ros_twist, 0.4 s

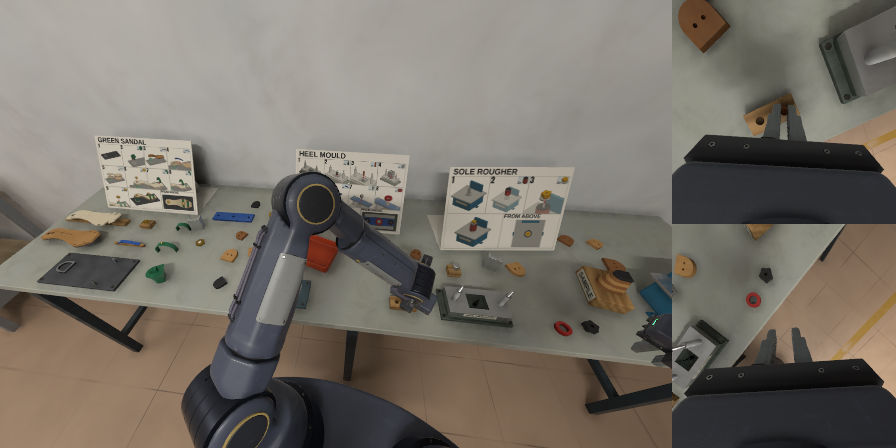R 395 -534 177, 28 -19 -94, -57 -82 0, 22. L 448 -84 34, 32 -11 -94, -33 -95 0, 9. Base. Camera 50 23 710, 67 22 -71, 30 -95 0

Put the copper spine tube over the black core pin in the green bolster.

right_twist: {linear: {x: 0.000, y: 0.000, z: 0.000}, angular: {x: 0.00, y: 0.00, z: 0.00}}
right_gripper: {position: 0.022}
left_twist: {linear: {x: -0.011, y: -0.042, z: 0.135}, angular: {x: 0.00, y: 0.00, z: 0.00}}
left_gripper: {position: 0.000}
cmd_vel: {linear: {x: 0.000, y: 0.000}, angular: {z: 0.000}}
